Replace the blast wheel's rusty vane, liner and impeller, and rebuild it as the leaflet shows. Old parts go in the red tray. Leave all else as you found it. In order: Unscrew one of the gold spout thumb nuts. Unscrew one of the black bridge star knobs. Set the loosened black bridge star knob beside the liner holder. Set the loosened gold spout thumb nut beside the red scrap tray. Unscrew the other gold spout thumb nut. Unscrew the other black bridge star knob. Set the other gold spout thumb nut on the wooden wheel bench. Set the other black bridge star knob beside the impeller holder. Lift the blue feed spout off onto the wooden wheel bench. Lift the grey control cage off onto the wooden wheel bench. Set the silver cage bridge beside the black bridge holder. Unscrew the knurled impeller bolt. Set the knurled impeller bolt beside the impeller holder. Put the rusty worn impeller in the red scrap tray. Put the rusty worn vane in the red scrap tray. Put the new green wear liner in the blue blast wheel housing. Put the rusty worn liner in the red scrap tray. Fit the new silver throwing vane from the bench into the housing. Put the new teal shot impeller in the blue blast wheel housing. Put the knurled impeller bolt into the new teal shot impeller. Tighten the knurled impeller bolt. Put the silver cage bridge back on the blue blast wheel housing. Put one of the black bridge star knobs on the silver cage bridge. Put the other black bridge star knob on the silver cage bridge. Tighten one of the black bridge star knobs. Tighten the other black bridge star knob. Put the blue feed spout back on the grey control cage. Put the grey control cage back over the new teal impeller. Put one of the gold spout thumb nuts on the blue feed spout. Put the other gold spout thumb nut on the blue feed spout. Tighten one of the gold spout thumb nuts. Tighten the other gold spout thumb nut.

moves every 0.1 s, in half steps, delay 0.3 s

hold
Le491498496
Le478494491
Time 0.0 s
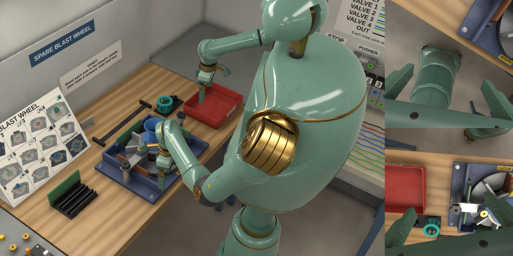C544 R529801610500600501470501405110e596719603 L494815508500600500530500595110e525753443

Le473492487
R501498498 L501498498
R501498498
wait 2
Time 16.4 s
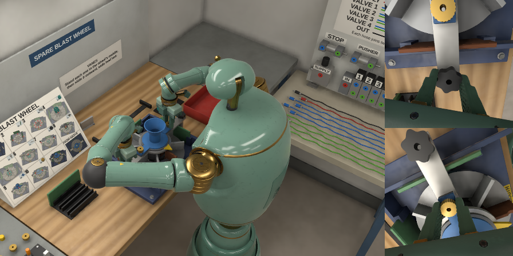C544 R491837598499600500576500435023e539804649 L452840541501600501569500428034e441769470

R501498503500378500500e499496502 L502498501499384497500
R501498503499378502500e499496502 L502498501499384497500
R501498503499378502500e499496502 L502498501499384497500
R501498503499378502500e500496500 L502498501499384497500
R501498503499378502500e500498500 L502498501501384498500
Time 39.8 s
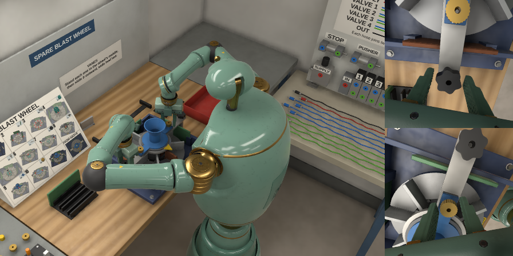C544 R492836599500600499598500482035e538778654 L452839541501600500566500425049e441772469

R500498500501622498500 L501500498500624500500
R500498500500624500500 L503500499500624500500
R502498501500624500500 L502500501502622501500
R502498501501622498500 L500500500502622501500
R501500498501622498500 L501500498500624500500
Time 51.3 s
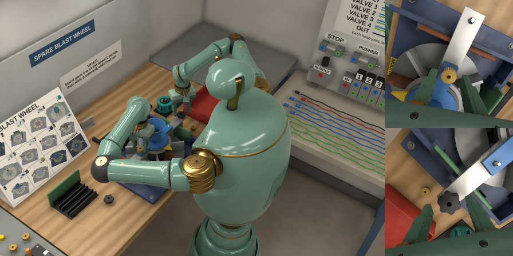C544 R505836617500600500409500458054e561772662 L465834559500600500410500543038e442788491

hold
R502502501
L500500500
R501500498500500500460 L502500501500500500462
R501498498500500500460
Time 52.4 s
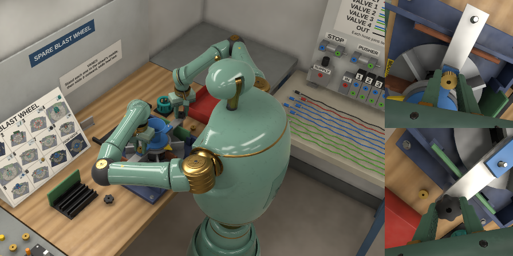C544 R505840617499600500409499459035e561775662 L465837559500600500410500543024e442792490

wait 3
R501498498500452500500 L503498499500452500500
R501498498500406500500 L500498500498402499500
R501498498500386500500 L500498500498380499500
R501498498500382500500 L500498500500378500500
R501498498500382500500 L500498500500376500500
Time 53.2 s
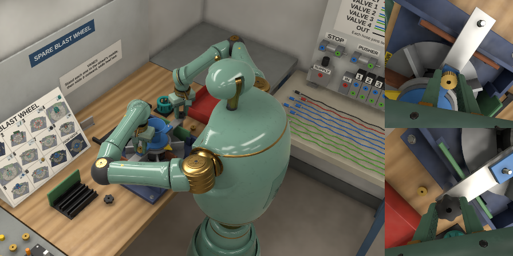C544 R505840617499600500420500439035e561775662 L465837559500600500402500522024e442791490

R503498499499382502500 L501498498500378500500
R503498499499384502500 L500498500500378500500
R503498499499382502500 L501498498498378499500
R503498499498382499500 L501498498498378499500e500468504
R503498499498384499500 L499498497500378500500
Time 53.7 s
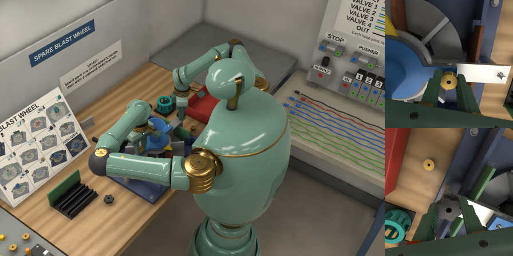C544 R505840617499600500514500401035e561780662 L465837559500600500437500422024e441780490

R503498499498382499500 L499498497500376500500
R503498499500382500500 L499498497498378499500
R503498499500384500500 L499498497498378499500
R503498499500384500500 L499498497498378499500
R503498499497382501500 L499498497498378499500
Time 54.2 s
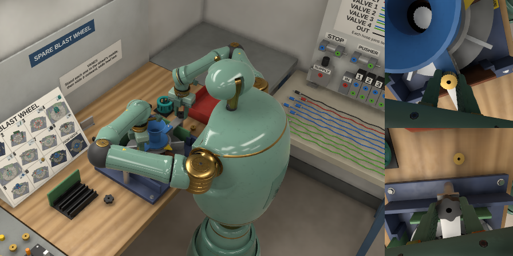C544 R505840617500600499594500465035e562784662 L465837560500600501542500409024e441770491

R503498499497382501500 L499496497498378499500
R503498499499384502500 L501496498498376499500
R503498499499384502500 L501496496498376499500
R503498499499382502500 L501496496498378499500
R503498499499382502500 L501496496498378499500
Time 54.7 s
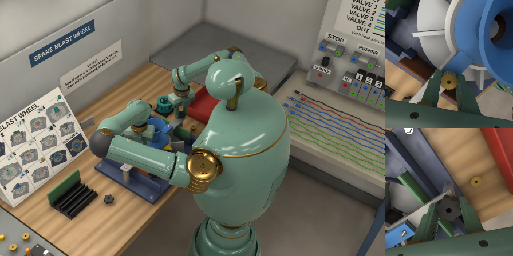C544 R505840617501600499576500565035e561789662 L465837559500600501600500498024e443760493

R503498499499382502500 L501496498498378499500
R503498499499382502500e503530493 L501496498498378499500
R503498499499382502500 L501496498498378499500
R501498498500390500500 L501496498500386500500
R501498498500430500500 L501496498500426500500
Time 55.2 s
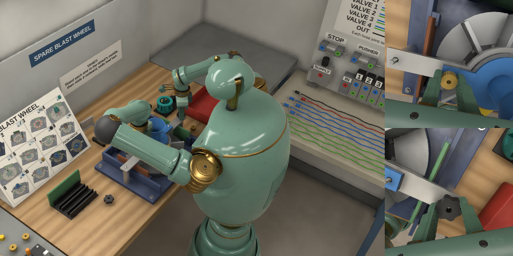C544 R505840617501600501480499598034e561794661 L465837559500600500546500589024e448749497

hold
L501496498500496500500
hold
hold
hold
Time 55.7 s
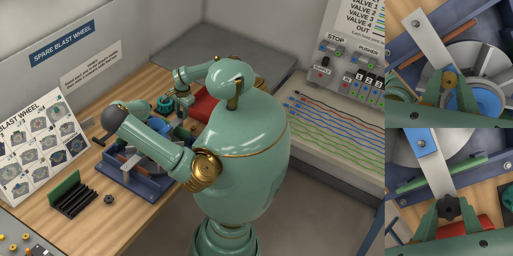C544 R505840618500600501426499568034e561799659 L465837559500600500482500598023e453741500

hold
R501498496
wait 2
R501498496498534499515 L501496498500534500511
R501498496498572499500 L501496498499572502500
R501498498498600499500 L501498496499600502500
R500498500501614498500 L503500499500614500500
R500498500501620498500 L502500501500620500500
R500498500501622498500e500482504 L500500500500622500500
R502498501501624498500 L501500498500624500500
